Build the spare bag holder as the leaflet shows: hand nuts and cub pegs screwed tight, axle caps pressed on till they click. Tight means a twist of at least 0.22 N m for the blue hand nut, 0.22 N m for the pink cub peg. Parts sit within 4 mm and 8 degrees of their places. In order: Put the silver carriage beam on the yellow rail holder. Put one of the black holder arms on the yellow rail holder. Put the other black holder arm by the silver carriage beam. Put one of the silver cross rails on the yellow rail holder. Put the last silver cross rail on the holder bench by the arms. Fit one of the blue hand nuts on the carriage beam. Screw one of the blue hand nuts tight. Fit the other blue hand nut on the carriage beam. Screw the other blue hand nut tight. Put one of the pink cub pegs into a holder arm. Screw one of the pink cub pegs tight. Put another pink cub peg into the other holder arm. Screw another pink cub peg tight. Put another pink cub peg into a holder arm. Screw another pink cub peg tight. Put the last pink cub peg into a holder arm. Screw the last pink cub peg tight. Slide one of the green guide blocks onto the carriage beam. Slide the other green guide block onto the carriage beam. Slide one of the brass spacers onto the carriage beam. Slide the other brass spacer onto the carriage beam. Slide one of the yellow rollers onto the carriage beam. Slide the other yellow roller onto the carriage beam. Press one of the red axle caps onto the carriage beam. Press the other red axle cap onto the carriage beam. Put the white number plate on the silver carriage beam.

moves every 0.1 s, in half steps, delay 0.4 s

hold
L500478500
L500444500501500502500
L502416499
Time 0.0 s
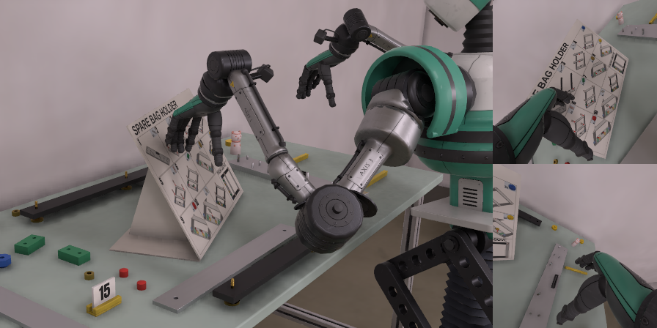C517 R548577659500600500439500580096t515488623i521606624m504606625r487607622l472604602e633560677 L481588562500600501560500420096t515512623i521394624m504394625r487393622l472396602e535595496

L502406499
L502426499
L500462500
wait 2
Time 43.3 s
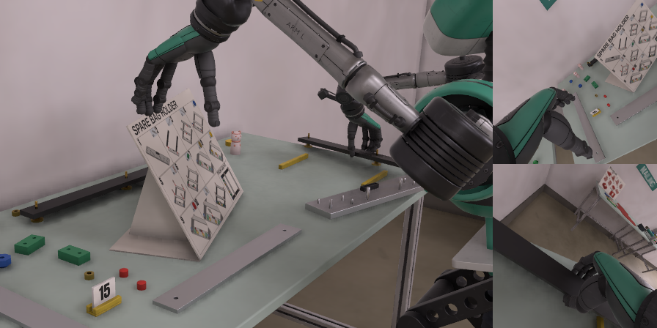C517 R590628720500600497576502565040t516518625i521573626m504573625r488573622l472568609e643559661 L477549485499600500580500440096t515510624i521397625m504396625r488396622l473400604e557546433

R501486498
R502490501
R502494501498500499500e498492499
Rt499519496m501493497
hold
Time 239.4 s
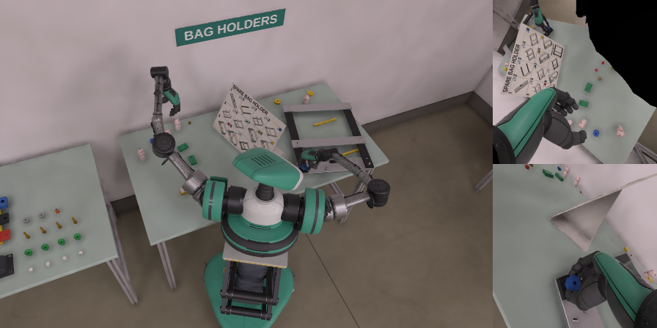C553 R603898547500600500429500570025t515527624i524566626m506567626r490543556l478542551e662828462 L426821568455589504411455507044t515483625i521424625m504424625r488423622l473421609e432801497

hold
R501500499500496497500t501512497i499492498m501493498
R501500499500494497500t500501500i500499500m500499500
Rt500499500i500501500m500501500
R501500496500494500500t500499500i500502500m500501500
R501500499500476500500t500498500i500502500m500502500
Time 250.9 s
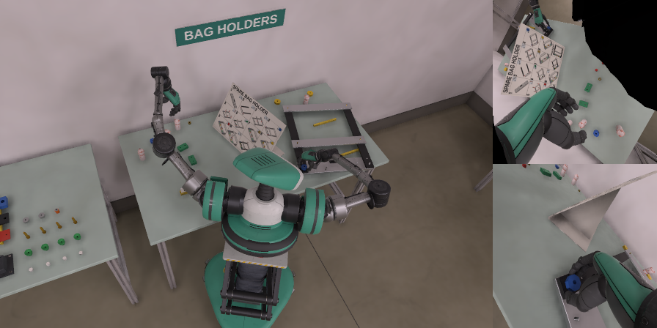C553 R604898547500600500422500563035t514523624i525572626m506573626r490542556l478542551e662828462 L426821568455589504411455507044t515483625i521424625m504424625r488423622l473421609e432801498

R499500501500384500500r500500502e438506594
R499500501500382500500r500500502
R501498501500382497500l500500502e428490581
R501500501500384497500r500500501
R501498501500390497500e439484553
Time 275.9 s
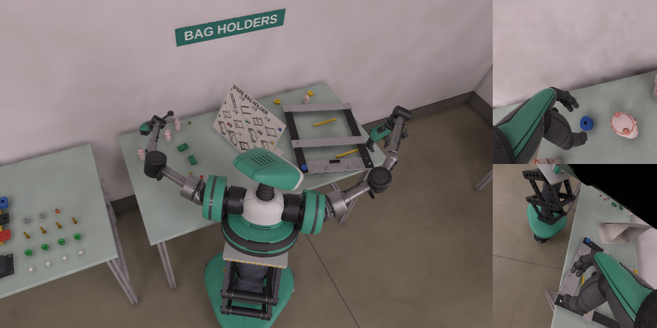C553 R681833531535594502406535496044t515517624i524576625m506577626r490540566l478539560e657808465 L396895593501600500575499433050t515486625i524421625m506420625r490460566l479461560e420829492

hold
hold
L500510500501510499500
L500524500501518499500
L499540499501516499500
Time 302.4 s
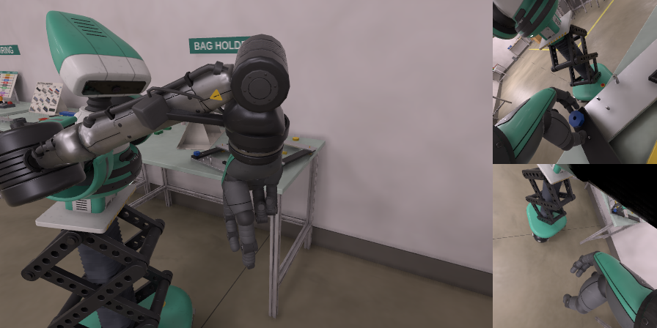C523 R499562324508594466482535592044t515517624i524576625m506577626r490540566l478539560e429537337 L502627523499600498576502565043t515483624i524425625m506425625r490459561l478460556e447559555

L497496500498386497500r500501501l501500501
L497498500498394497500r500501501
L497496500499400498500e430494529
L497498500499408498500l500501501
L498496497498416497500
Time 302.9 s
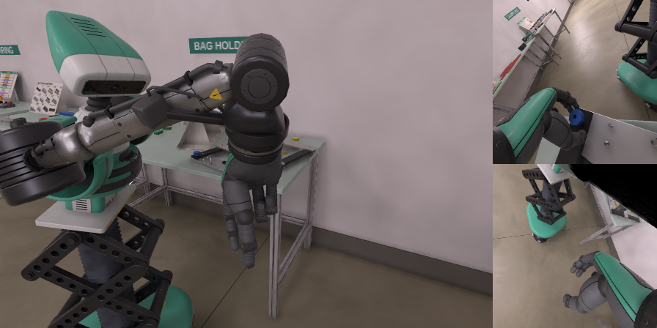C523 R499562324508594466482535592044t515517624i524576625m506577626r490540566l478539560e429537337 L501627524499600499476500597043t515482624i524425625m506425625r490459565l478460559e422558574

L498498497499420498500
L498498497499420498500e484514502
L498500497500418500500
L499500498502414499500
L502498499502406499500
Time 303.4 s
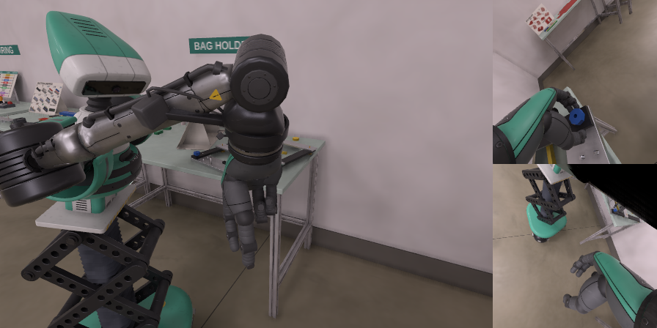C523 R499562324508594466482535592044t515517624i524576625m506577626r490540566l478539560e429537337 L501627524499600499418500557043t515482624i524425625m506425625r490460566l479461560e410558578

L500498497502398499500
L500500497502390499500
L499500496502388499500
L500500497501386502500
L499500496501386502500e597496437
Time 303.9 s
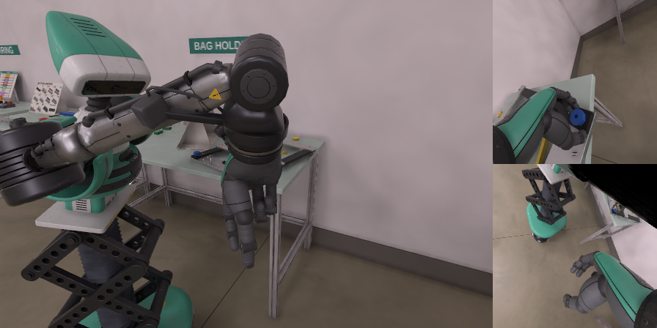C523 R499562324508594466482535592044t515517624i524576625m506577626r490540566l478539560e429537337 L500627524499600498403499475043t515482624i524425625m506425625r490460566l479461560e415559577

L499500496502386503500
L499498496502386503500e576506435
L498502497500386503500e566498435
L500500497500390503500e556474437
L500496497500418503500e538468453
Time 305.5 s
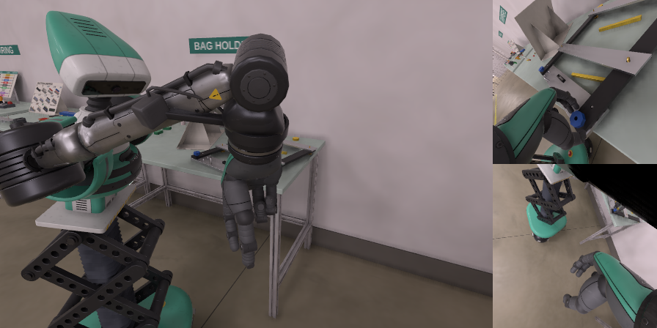C523 R499562324508594466482535592044t515517624i524576625m506577626r490540566l478539560e429537337 L501628523499600499546500411042t515482624i524425625m506425625r490460566l479461560e450554551

Lt504466487i498516495m499514494
Li498516495r500500497l501499497
L498500501500502500500t503473491i498515496m500512496r500500497l501499497
L498500501500520500500t503470489i498517495m500513496r500500497
L497500502500544500500r500500497l500500498
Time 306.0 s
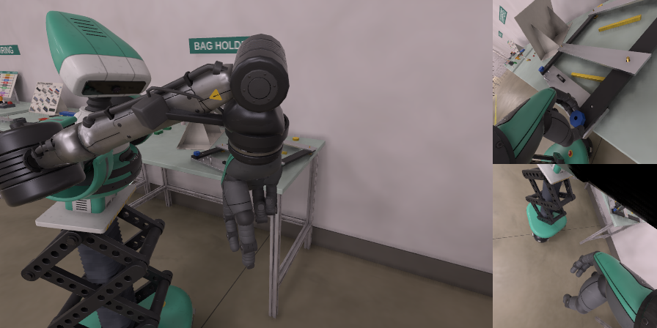C523 R499562324508594466482535592044t515517624i524576625m506577626r490540566l478539560e429537337 L501628522499600499546499411025t515473624i523432625m506434624r490460564l479461558e450554551

L497500502500574500500t502475491i499514496m500510496r500500497l500500498
L497500502500598500500t502477493i499512497m500508497l500500498e460482544
L498500504500610500500t502476492r500499498l500499498
L498500504500614500500t502475491i498513496m500509496e433486561
L498500504500614500500l500499499
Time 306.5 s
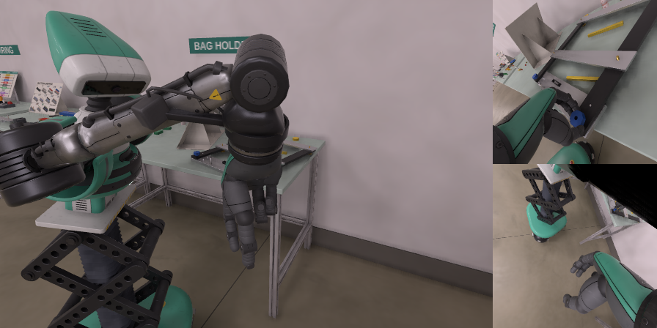C523 R499562324508594466482535592044t515517624i524576625m506577626r490540566l478539560e429537337 L500628523499600499519499402024t515472624i524433625m506435624r490460559l479460554e447553554

L497500502500614500500t502476492r499499499l500499499
L498500504500614500500
L498500504500614500500r499498499
L500500503500608500500
L500500503499600498500
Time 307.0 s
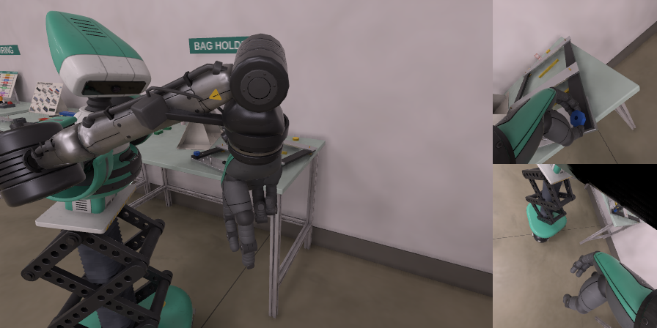C523 R499562324508594466482535592044t515517624i524576625m506577626r490540566l478539560e429537337 L500627523499600499436498423024t515472624i524433625m506435624r491459557l479459552e435550566

L498500504499594498500
L498500504497586500500t501476492i498515496m499511496
L500500503498580501500
L500500503498578501500t501476491i498517495
L500500503500578500500
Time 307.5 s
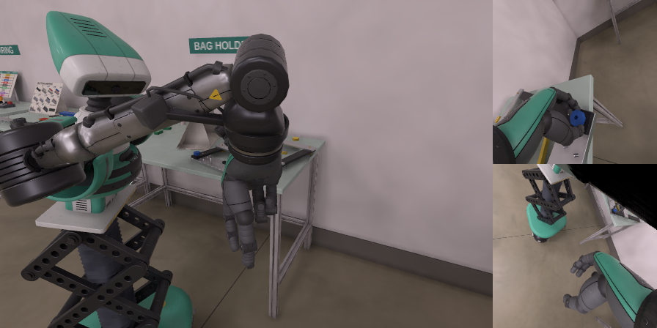C523 R499562324508594466482535592044t515517624i524576625m506577626r490540566l478539560e429537337 L501627524499600500400499506024t516471624i524432625m506434624r490458556l478458551e413557577

L500500503498578501500
L501500502498588501500
L500500500498600501500t502478492i497517495
L500500500498608501500
L500500500498612501500
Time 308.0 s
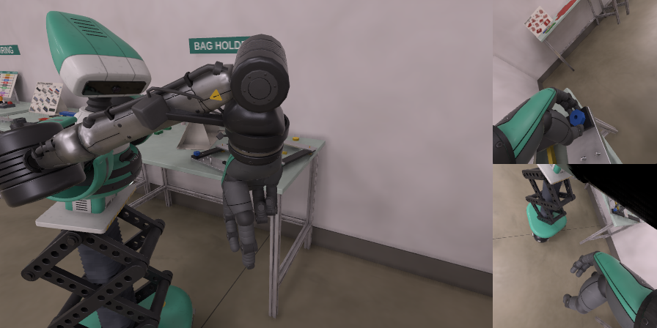C523 R499562324508594466482535592044t515517624i524576625m506577626r490540566l478539560e429537337 L501627524500600500428500569023t515471624i525431625m505433625r490457556l478458551e411558578

L499500498500614503500
L499500498500614503500
L499500498500614503500e588502427
L499500498501614502500t503481494i498514496m501510496
L499500498503614500500t504483495i498512497m501508497
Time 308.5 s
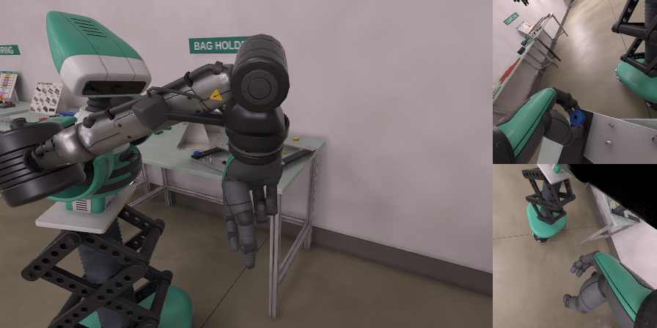C523 R499562324508594466482535592044t515517624i524576625m506577626r490540566l478539560e429537337 L502627523500600498520502598023t514471624i524431625m505433625r490457556l478458551e432559568

L496500498503614500500t504484495i498511497e551496438
L497500500501614502500
L497500500501614502500t503481494i499511497e525482462
L497500500500592500500t503476492i499514496m500510496
L498500501500556500500t504470489i498516495m500512495
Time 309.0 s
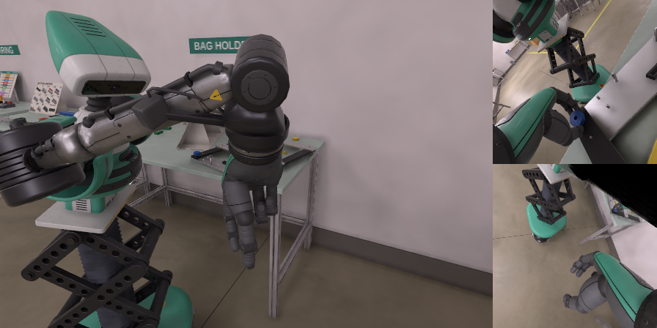C523 R499562324508594466482535592044t515517624i524576625m506577626r490540566l478539560e429537337 L502627522499600497593502536024t514473624i523432625m506434624r490457556l478458551e450560551

L498500501500526500500t504469488i497517495m500513495
hold
Lm499512495
Lt504471489i498515495m499511496
Lt504474491i499514496m500510496
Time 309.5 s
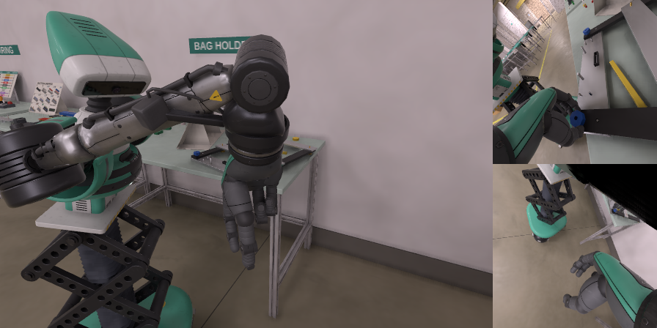C523 R499562324508594466482535592044t515517624i524576625m506577626r490540566l478539560e429537337 L501628522498600498596501471024t514473624i524433625m506435624r490457556l478458551e453557547

L498500501500496500500t502487497i499507498m500505498
L498498501500494500500t501500500i499500500m501500500
L498498501500494500500t500501500i499499500m500499500
L500500500t500501500i500498500m500498500
L500500500499484498500t501501500i500498500m500498500
L500500500499462498500t501502500i500497500m500497500
L501500502500434500500t501508500i500493500m500492500r500502503l501502502e494510509
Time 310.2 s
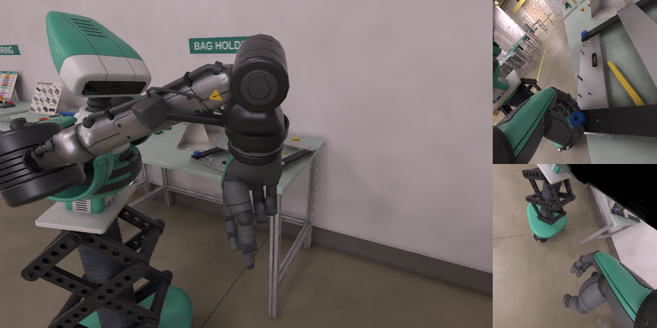C523 R499562324508594466482535592044t515517624i524576625m506577626r490540566l478539560e429537337 L501628522498600499596501471025t514474624i523433625m506435624r490457556l478458551e453557546

L502500503498408501500t501508500r500502506l501502506
L501498502499392498500t501505500i501496500m500495501r500502506e474508539
L500500503499386498500t501501500r500500502
L500498503499386498500t500499500r500500502l500500502e445498564
L500498503497386500500r500500502l500500502
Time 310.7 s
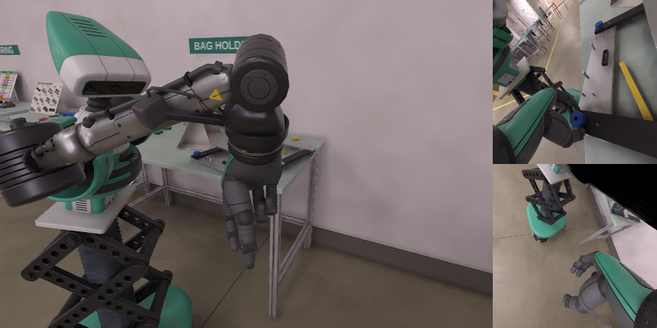C523 R499562324508594466482535592044t515517624i524576625m506577626r490540566l478539560e429537337 L501628522498600499600502504038t514480624i523426625m506428625r490459558l479460552e452559549

L500496503497386500500
L498498501499386498500r500500502l500500502e415496569
L497498502499386498500r500500502
L497498502499388498500
L497498502498392497500
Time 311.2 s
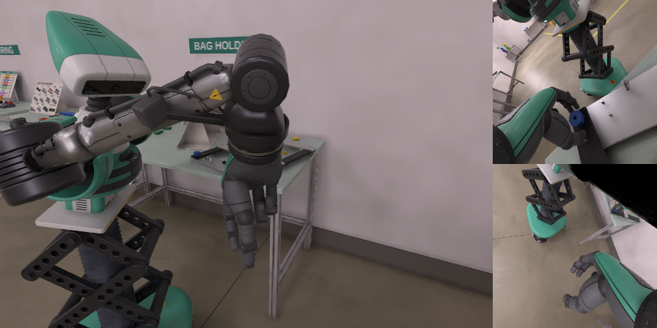C523 R499562324508594466482535592044t515517624i524576625m506577626r490540566l478539560e429537337 L502627523499600499559502580043t515483624i524424625m506424626r490460563l479461558e442560560

L497498500500398497500e425494532
L496498498500404497500
L498498497499414498500
L498498497498420497500
L498498497500422497500
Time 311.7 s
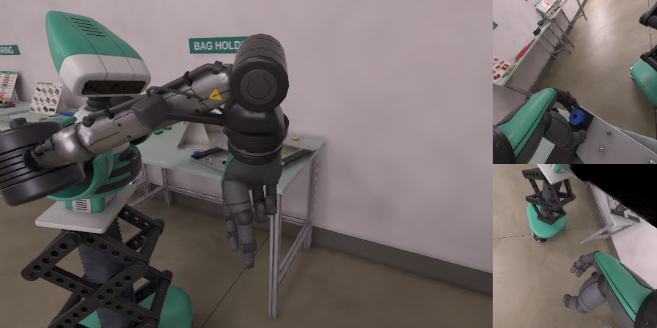C523 R499562324508594466482535592044t515517624i524576625m506577626r490540566l478539560e429537337 L501627524499600499457501590043t515482624i524424625m506424626r490460566l478461560e416559576

L498498497502420499500
L499498498500416500500
L499498498499410498500
L499498498502400499500
L500498497502392499500
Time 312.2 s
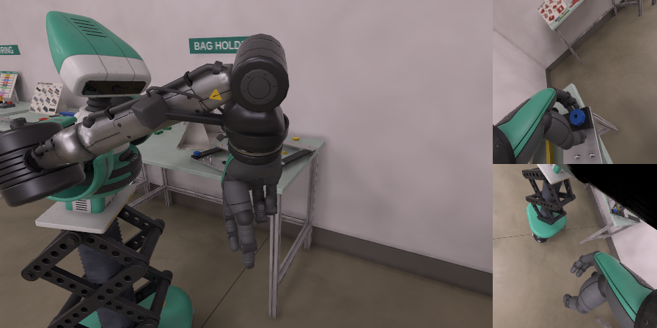C523 R499562324508594466482535592044t515517624i524576625m506577626r490540566l478539560e429537337 L501627524499600499410500544043t515482624i524424625m506424626r490460566l478461560e409559579

L501500494502388499500
L499502496501386502500
L499500496501386502500e600496440
L499500498502386503500
L500500497502386503500
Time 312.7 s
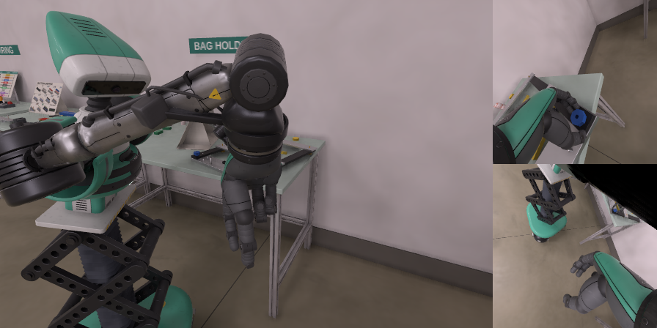C523 R499562324508594466482535592044t515517624i524576625m506577626r490540566l478539560e429537337 L500627524500600498407499464043t515482624i524424625m506424626r490460566l478461560e418559576

L499500496501386504500e569510435
L499500496500388503500e559490438
L499498496501406502500e544472445
L499498498501438502500e529470462
L499496498500470503500
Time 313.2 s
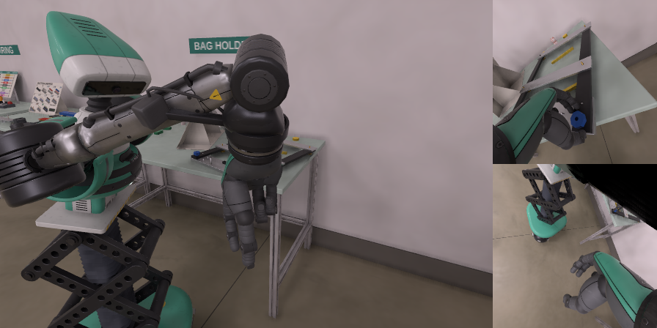C523 R499562324508594466482535592044t515517624i524576625m506577626r490540566l478539560e429537337 L501628523500600498480498402043t515482624i524424625m506424626r490460566l478461560e440559562

L498498501498490501500
L500498500
hold
hold
Lt500494500i500506500m500506500
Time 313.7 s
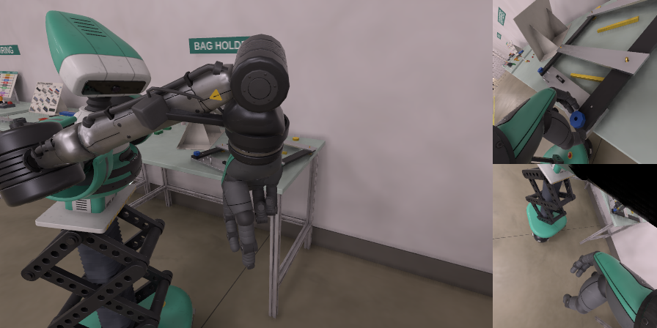C523 R499562324508594466482535592044t515517624i524576625m506577626r490540566l478539560e429537337 L500628523499600499546500411043t515482624i524424625m506424626r490460566l478461560e450555551

Lt500489500i500511500m500512500
Lt500488500i500512500m500513500
Lt500489500i500513500m500512500
Lt501496499i499503499m500503499
Lt502484495i498508497m500507496r500500498l501500498
Lt503473490i497512495m500511493r500500497
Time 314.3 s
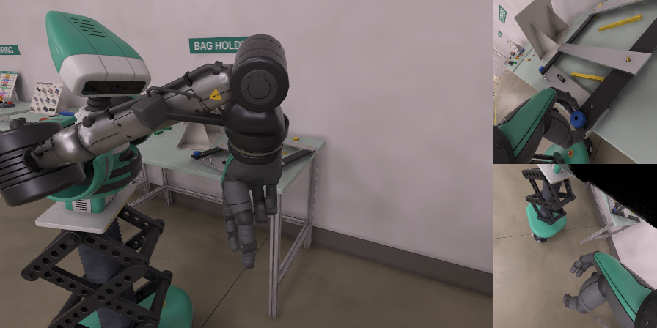C523 R499562324508594466482535592044t515517624i524576625m506577626r490540566l478539560e429537337 L501628522499600498546499411028t515475624i524432626m506433626r490460566l478461560e450555551

Lt503470489i498515495m500513493l501500497
L500500500500512500500t503470489i498517495m499515494r500500497
L498500501500534500500m499515494r500500497l501500497
L498500501500562500500e481482521
L498500501500592500500r500500497l500500498
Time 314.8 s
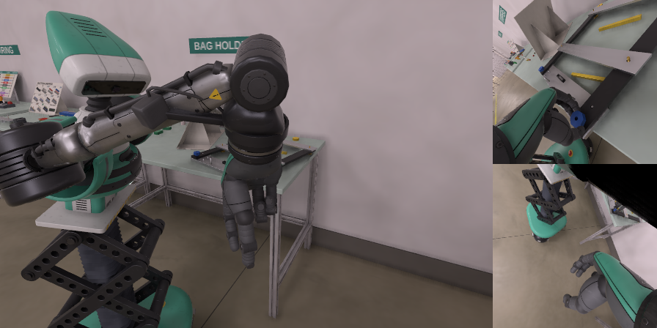C523 R499562324508594466482535592044t515517624i524576625m506577626r490540566l478539560e429537337 L500628523498600498546499411024t515473624i524433626m506435625r490460564l479461558e450555551

L498500501500610500500i497517494l500500498
L497500502500618500500e434484563
L497500502500618500500r500499498l500499498
L498500501500618500500
L498500501500618500500
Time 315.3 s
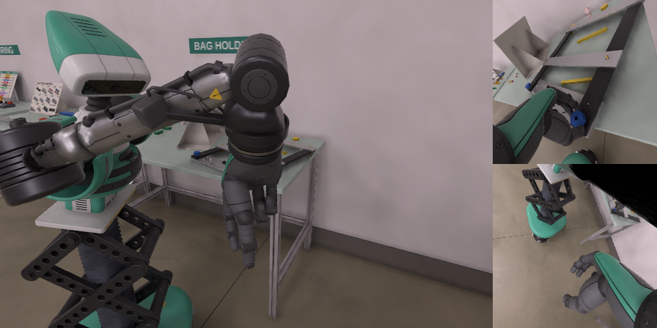C523 R499562324508594466482535592044t515517624i524576625m506577626r490540566l478539560e429536337 L500628523498600499508499400023t515473624i525434626m506436625r490460560l479461555e446552556

L497500502500620500500r500499499l500499499
L497500502499614498500
L497500502499602498500
L497500502498594501500i497518494r500499499l500499499
L497500502498588501500
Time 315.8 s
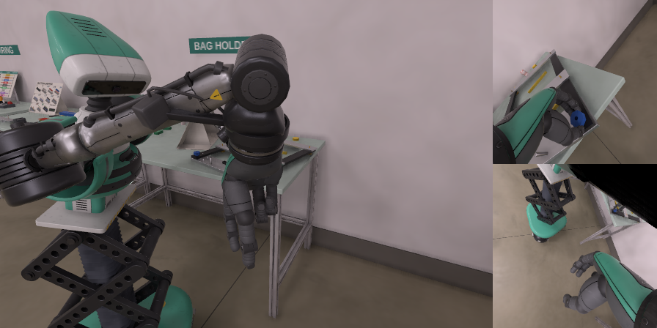C523 R499562324508594466482535592044t515517624i524576625m506577626r490540566l478539560e429537337 L501627523499600500412499452023t515473624i524433626m506436625r490459557l478460552e421554574

L500500503498582501500
L500500503498578501500
L501500504498578501500
L501500504498580501500e530510490
L501500504498584501500e542520487
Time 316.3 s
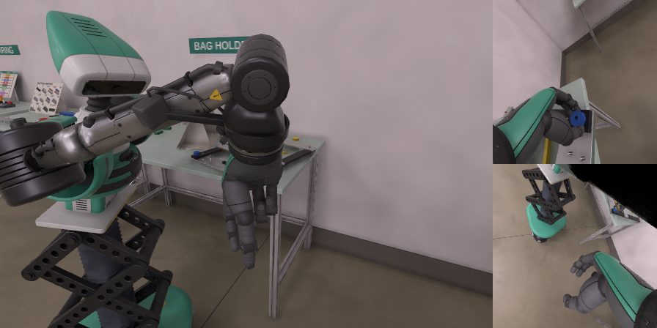C523 R499562324508594466482535592044t515517624i524576625m506577626r490540566l478539560e429537337 L501627523499600500404499529023t515472624i524433626m506436626r490458556l478458551e409558578

L500500503498596501500
L500500503498610504500
L501500502498616504500
L500500500500616503500t501472490i498520494r499499500
L498500501500606503500e589506438
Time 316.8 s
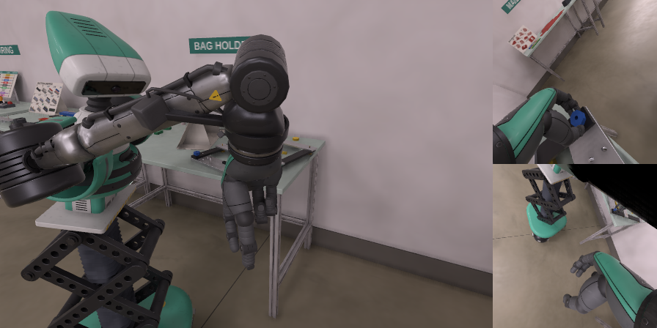C523 R499562323508594466482535592044t515517624i524576625m506577626r490540566l478539560e429537337 L502627523500600500446501584023t516472624i524432626m506436626r490458556l478458551e415560577

L498500501500594503500
L498500501500578503500
L498500501501566502500e546494454
L498500504501556502500
L498500504501548502500t498471489i497519494
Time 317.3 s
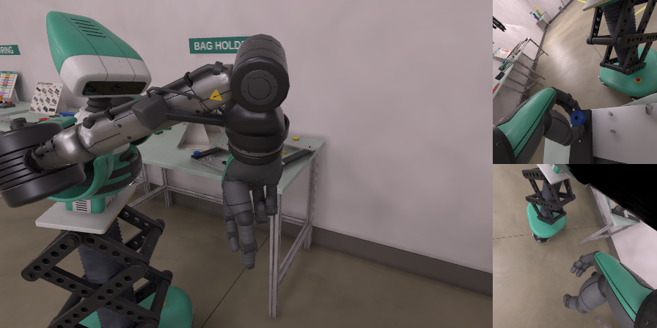C523 R499562324508594466482535592044t515517624i524576625m506577626r490540566l478539560e429537337 L502627523500600498539502592023t516472624i525433626m506436626r490457556l478458551e436562566

L498500504501538502500
L498500504501530502500
L498500504501522502500
L499500506501516502500t494472489m501512494
hold
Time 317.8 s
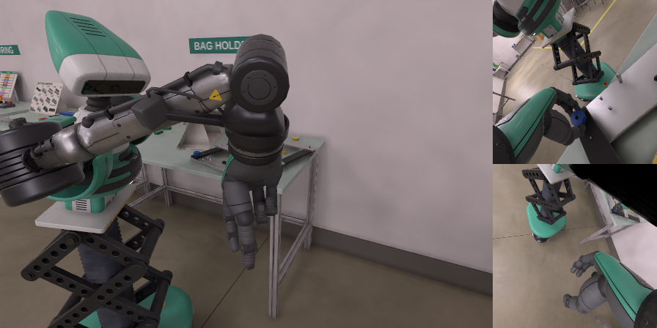C523 R499562323508594466482535592044t515517624i524576625m506577626r490540566l478539560e429536337 L502627522499600497582502557023t519472624i524432626m505437625r490457556l478458551e447562555

hold
L497500507
Lt492472489m500512495
hold
E502501
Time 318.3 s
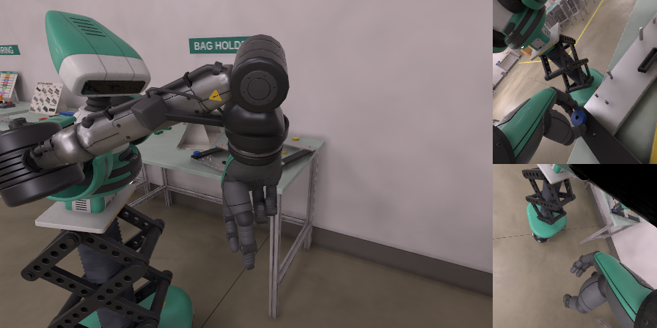C523 R499562323508594466482535592044t515517624i524576625m506577626r490540566l478539560e429537337 L502627522499600497591502542023t520472624i524432626m506437625r490457556l478458551e449562552

Lt491472489 E518503
E547507
Lt490472489 E582511
E608514
E617515
E606514
E576510
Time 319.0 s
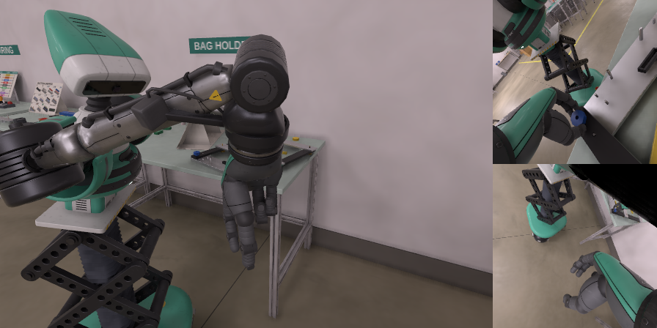C523 R499562323508594466482535592044t515517624i524576625m506577626r490540566l478539560e429537337 L502627522499600497591502542023t519472624i524432626m506437625r490457556l478458551e449562553

Lt490472489
hold
hold
hold
hold
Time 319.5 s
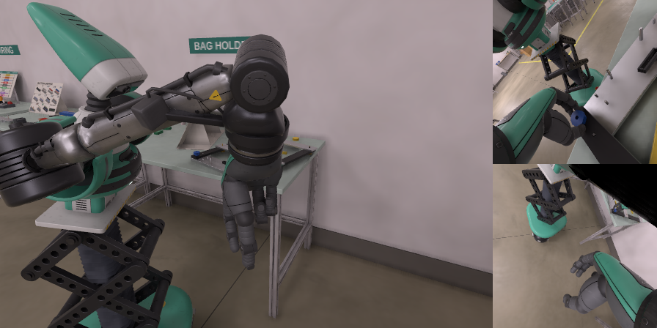C523 R499562324508594466482535592044t515517624i524576625m506577626r490540566l478539560e429537337 L502627522499600497591502542023t518472624i524432626m506437626r490457556l478458551e449562553

hold
Lt493473490i498518494m500512495
Lt495487496i499509498m500506498
Lt500501500i500500501m500501500
Li500499500m500499500
L500496504t500501500i500499500m500498500e502490498
L500486502t499501499i500498499m500498499
L498470500502498500500t500503500i500497500m501497500
L498446500t499508500i500493499m501490499r500501502l500501501
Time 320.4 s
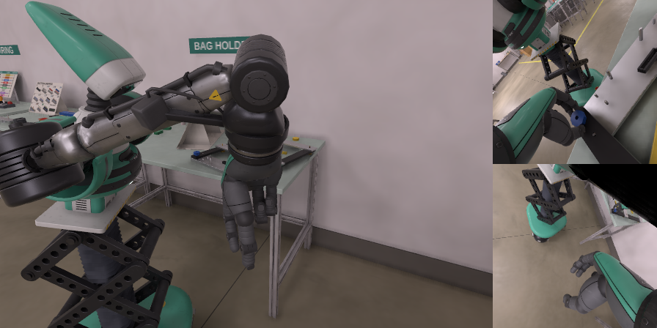C523 R499562324508594466482535592044t515517624i524576625m506577626r490540566l478539560e429537337 L502627522499600497591502542025t517474624i524431626m506436626r490457556l478458551e449562553

L498424500500498500500t499512500i500489499m501484498r500502506l501502505
L498404498t499510500i500492499m500487499r500501504l500502504
L500390498m500495500l501502505e498456498
L500386500r501502504l501501504e498450494
L500384500500498500500i500501500l501500504e498436488
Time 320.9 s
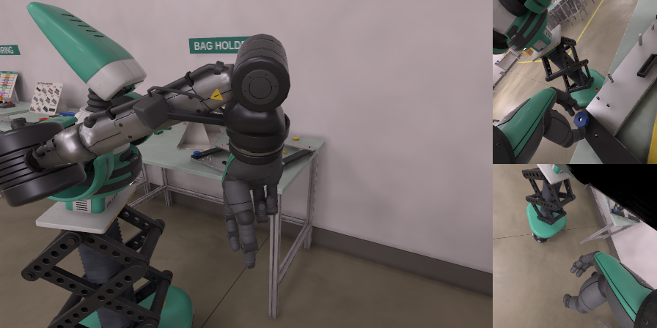C523 R499562324508594466482535592044t515517624i524576625m506577626r490540566l478539560e429537337 L502622522499600498591502542035t516478624i524426626m506430626r490457556l478458551e449559553

L498386502502494496500e488426492
L498384506508488488500r500500502l500500501e472422497
L494388516517474474500e458430517
L491398526523460467500e443444531
L493412538523444469500r499499501e441458535
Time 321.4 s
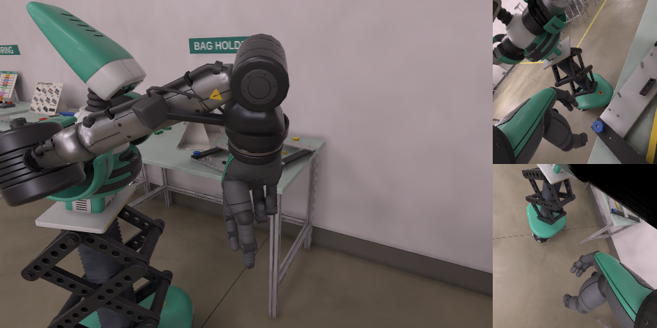C523 R499562324508594466482535592044t515517624i524576625m506577626r490540566l478539560e429536337 L502592522500600498590501543054t515488624i524418625m506419625r491461564l479461559e446543553

L495436546521434479500e453474527
L499460550514430488500e467486521
L503478550506428496500e472496519
L503490552496428502500e475508521
L501496554486428504500e475516525
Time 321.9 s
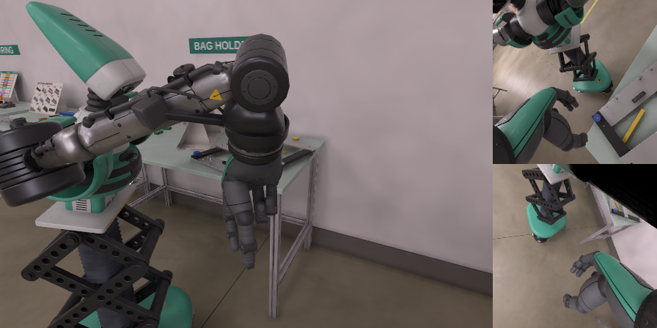C523 R499562324508594466482535592044t515517624i524576625m506577626r490540566l478539560e429537337 L501568528518597516573476564054t515488624i524419625m506419625r490460566l479461559e436531557

L501498556480428502500e471518529
L501498558478428499500e465518531
L499498556478430497500
L497498556478430495500
L497498556478430491500
